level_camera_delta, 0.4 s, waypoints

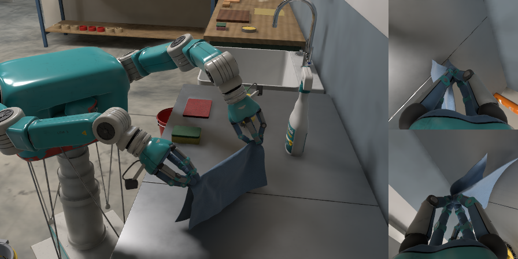R 5 505 651, 84 49 -24, 14 23 96, 3, tips 0 -9 122, 7 0 123, 0 8 127, -6 0 126. L 179 506 821, 49 85 -20, 87 -49 5, 0, tips 0 3 123, 4 0 127, 0 -8 122, -7 0 122. Camera 653, 1 50 87, 100 -2 0

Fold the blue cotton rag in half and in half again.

R504501492496498498497t500514492i478500484m500469478r530500480 L500501499498498500500t500469469i448500442m500540458r539500459
